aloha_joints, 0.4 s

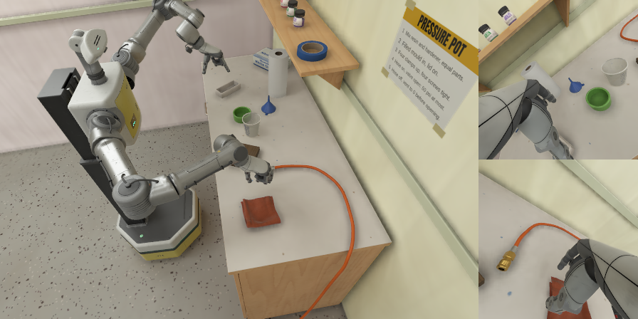R joints 64 82 -58 95 -111 63 -133, 658 -401 89, 0 0 -100, 98 -21 0, 38, tips 12 13 134, 16 88 135, 7 47 80, -11 43 72. L joints 99 78 -72 121 -99 78 -113, 530 200 222, 0 0 -100, -100 0 0, 74, tips 9 10 133, 16 -112 134, 7 -47 80, -11 -43 71. Torso joints 684. Camera 572 -1055 984, 1 65 -76, 99 -10 -7
[1.720, 1.369, -1.264, 2.109, -1.732, 1.362, -1.968, 0.71, 0.009, 0.010, 0.133, 0.016, -0.112, 0.134, 0.007, -0.047, 0.080, -0.011, -0.043, 0.071, 1.118, 1.427, -1.020, 1.667, -1.935, 1.103, -2.328, 0.37, 0.012, 0.013, 0.134, 0.016, 0.088, 0.135, 0.007, 0.047, 0.080, -0.011, 0.043, 0.072, 0.684]

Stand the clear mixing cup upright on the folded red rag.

[1.720, 1.369, -1.264, 2.109, -1.732, 1.362, -1.967, 0.71, 0.008, 0.009, 0.133, 0.016, -0.112, 0.134, 0.007, -0.047, 0.079, -0.011, -0.043, 0.071, 1.117, 1.427, -1.020, 1.667, -1.935, 1.103, -2.328, 0.88, 0.009, -0.009, 0.133, 0.024, 0.111, 0.135, 0.006, 0.097, 0.135, -0.011, 0.043, 0.072, 0.684]
